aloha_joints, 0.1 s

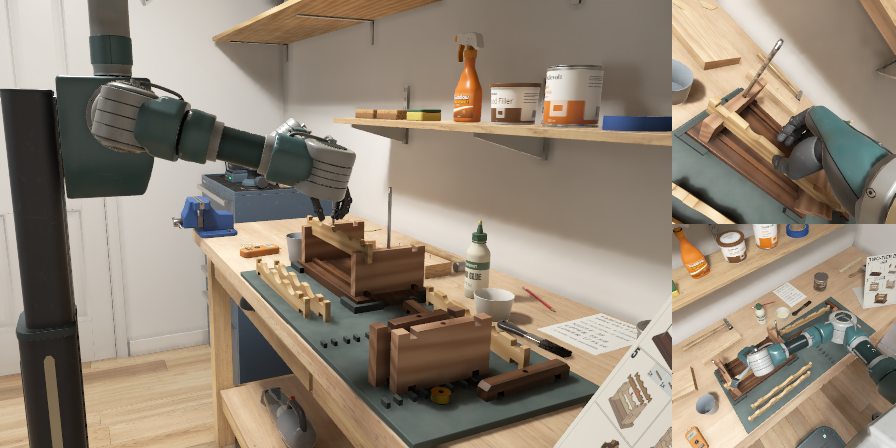R joints 74 19 -81 106 38 -89 73, 536 77 184, 4 -3 -100, 99 14 4, 22, tips 15 28 124, 21 65 125, 4 65 125, -13 66 121, -27 67 110. Torso joints 807. Base. Camera -15 -1171 448, 41 89 -21, 91 -42 1
[1.288, 0.339, -1.411, 1.856, 0.660, -1.559, 1.279, 0.23, 0.015, 0.028, 0.124, 0.021, 0.065, 0.125, 0.004, 0.065, 0.125, -0.013, 0.066, 0.121, -0.027, 0.067, 0.110, 0.807, 0.000, 0.000, 0.000]

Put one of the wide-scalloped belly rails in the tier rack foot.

[1.278, 0.368, -1.397, 1.942, 0.669, -1.616, 1.323, 0.23, 0.015, 0.028, 0.124, 0.021, 0.065, 0.125, 0.004, 0.065, 0.125, -0.013, 0.066, 0.121, -0.028, 0.068, 0.110, 0.807, 0.000, 0.000, 0.000]
